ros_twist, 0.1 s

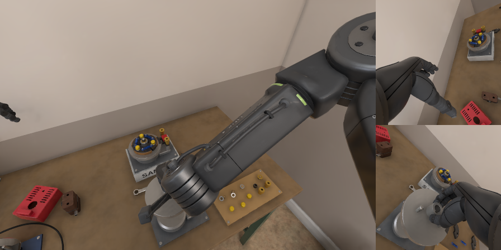R 352 43 183, 0 0 -100, 90 43 0, 19, tips 12 24 104, 20 57 105, 4 55 105, -9 36 47, -18 35 43. L 422 426 331, 0 0 -100, -95 32 0, 81, tips 13 10 103, 18 -89 104, 3 -90 105, -11 -90 102, -24 -88 86. Base. Camera 136 0 609, 73 -2 -68, -3 -100 0

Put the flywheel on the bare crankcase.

right_twist: {linear: {x: -0.006, y: -0.006, z: -0.110}, angular: {x: 0.03, y: -0.03, z: -0.04}}
right_gripper: {position: 0.004}
right_thumb: {thumb_x: 0.000, thumb_y: 0.000, thumb_z: 0.000}
right_index: {index_x: 0.000, index_y: 0.000, index_z: 0.000}
right_middle: {middle_x: 0.000, middle_y: 0.000, middle_z: 0.000}
right_ring: {ring_x: 0.000, ring_y: 0.000, ring_z: 0.000}
right_little: {little_x: 0.000, little_y: 0.000, little_z: 0.000}
left_twist: {linear: {x: 0.000, y: 0.000, z: 0.000}, angular: {x: 0.00, y: 0.00, z: 0.00}}
left_gripper: {position: 0.081}
left_thumb: {thumb_x: 0.000, thumb_y: 0.000, thumb_z: 0.000}
left_index: {index_x: 0.000, index_y: 0.000, index_z: 0.000}
left_middle: {middle_x: 0.000, middle_y: 0.000, middle_z: 0.000}
left_ring: {ring_x: 0.000, ring_y: 0.000, ring_z: 0.000}
left_little: {little_x: 0.000, little_y: 0.000, little_z: 0.000}
cmd_vel: {linear: {x: 0.000, y: 0.000}, angular: {z: 0.00}}
